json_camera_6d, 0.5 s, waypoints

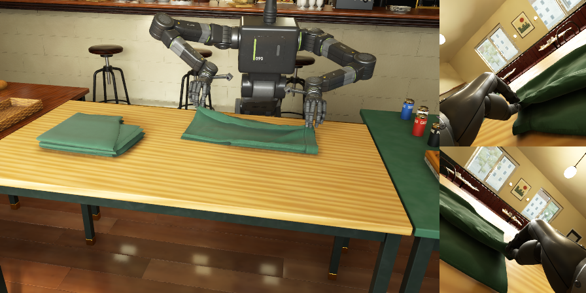R -75 -172 1559, -13 96 -26, -12 -27 -96, 0, tips 12 45 123, 21 46 124, 1 53 128, -12 47 121, -28 49 109. L 326 -82 1405, -13 96 -26, 12 27 96, 0, tips 17 -37 125, 22 -53 126, 8 -50 127, -12 -47 122, -28 -49 109. Base. Camera 1339, 2 -91 -42
{"right": {"position": [-0.075, -0.172, 1.559], "rotation": [0.984, 0.095, -0.150, -0.120, -0.271, -0.955], "gripper": 0.000, "thumb": [0.012, 0.045, 0.123], "index": [0.021, 0.046, 0.124], "middle": [0.001, 0.053, 0.128], "ring": [-0.012, 0.047, 0.121], "little": [-0.028, 0.049, 0.109]}, "left": {"position": [0.326, -0.082, 1.405], "rotation": [-0.985, -0.091, 0.148, 0.119, 0.272, 0.955], "gripper": 0.000, "thumb": [0.017, -0.037, 0.125], "index": [0.022, -0.053, 0.126], "middle": [0.008, -0.050, 0.127], "ring": [-0.012, -0.047, 0.122], "little": [-0.028, -0.049, 0.109]}, "base": [0.000, 0.000, 0.000]}

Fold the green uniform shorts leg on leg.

{"right": {"position": [-0.074, -0.171, 1.566], "rotation": [0.984, 0.097, -0.149, -0.118, -0.272, -0.955], "gripper": 0.000, "thumb": [0.019, 0.072, 0.109], "index": [0.019, 0.031, 0.117], "middle": [0.005, 0.039, 0.120], "ring": [-0.012, 0.047, 0.122], "little": [-0.028, 0.050, 0.109]}, "left": {"position": [0.326, -0.080, 1.406], "rotation": [-0.985, -0.091, 0.148, 0.118, 0.274, 0.954], "gripper": 0.000, "thumb": [0.019, -0.071, 0.109], "index": [0.019, -0.032, 0.117], "middle": [0.005, -0.040, 0.121], "ring": [-0.012, -0.047, 0.122], "little": [-0.028, -0.049, 0.109]}, "base": [0.000, 0.000, 0.000]}
